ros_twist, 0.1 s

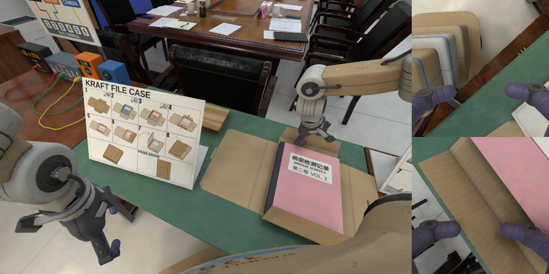R 340 -589 41, -2 -51 -86, 3 86 -51, 41, tips 0 -28 129, 0 29 132. L 259 104 159, -1 -2 -100, 100 -1 -1, 52, tips 0 34 133, 0 -34 133. Base. Head -23 49. Camera 95 -33 561, 61 -26 -75, -39 -92 0

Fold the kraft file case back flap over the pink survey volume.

right_twist: {linear: {x: -0.032, y: 0.037, z: 0.025}, angular: {x: 0.39, y: -0.01, z: 0.01}}
right_gripper: {position: 0.037}
right_thumb: {thumb_x: 0.000, thumb_y: 0.000, thumb_z: 0.000}
right_index: {index_x: 0.000, index_y: -0.014, index_z: -0.012}
left_twist: {linear: {x: 0.000, y: 0.000, z: 0.000}, angular: {x: 0.00, y: 0.00, z: 0.00}}
left_gripper: {position: 0.052}
left_thumb: {thumb_x: 0.000, thumb_y: 0.000, thumb_z: 0.000}
left_index: {index_x: 0.000, index_y: 0.000, index_z: 0.000}
cmd_vel: {linear: {x: 0.000, y: 0.000}, angular: {z: 0.00}}
head: {pan: 0.00, tilt: 0.00}
